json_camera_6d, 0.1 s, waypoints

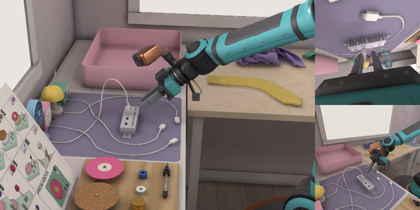R -38 -9 1403, -76 59 29, 3 47 -88, 25. Base. Camera 727, 2 -88 -47
{"arm": {"position": [-0.038, -0.009, 1.403], "rotation": [0.652, 0.661, 0.372, 0.029, 0.469, -0.883], "gripper": 0.025}, "base": [0.000, 0.000, 0.000]}

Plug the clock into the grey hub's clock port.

{"arm": {"position": [-0.011, -0.009, 1.377], "rotation": [0.825, 0.439, 0.356, 0.132, 0.463, -0.876], "gripper": 0.025}, "base": [0.000, 0.000, 0.000]}
